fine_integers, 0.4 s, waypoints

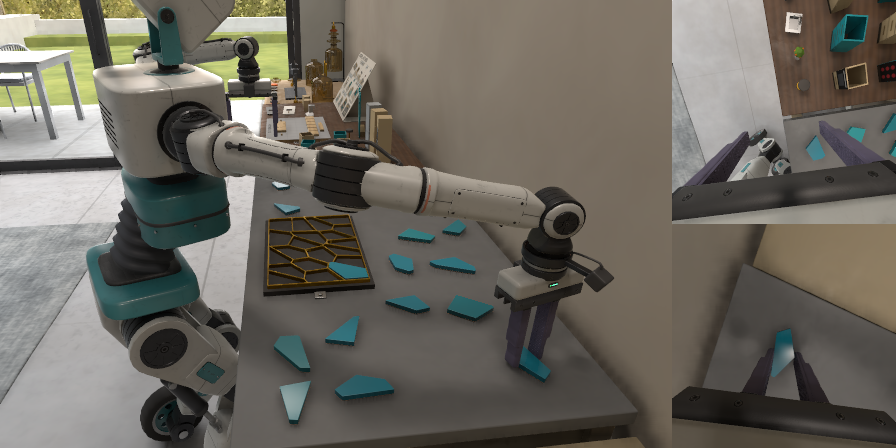R 407 -697 19, 0 0 -100, -98 18 0, 37. L 389 360 141, 0 0 -100, 90 -44 0, 128. Base. Camera -180 -1049 568, 47 76 -45, 85 -53 0
40690,-69690,1908,-20152,24096,-42,3661,38946,36018,14129,-26655,-16601,-1,12800,0,0,0

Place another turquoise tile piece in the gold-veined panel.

40461,-68213,5565,-20513,23785,-46,2680,38948,36020,14130,-26656,-16601,-2,12800,-17,-1,1
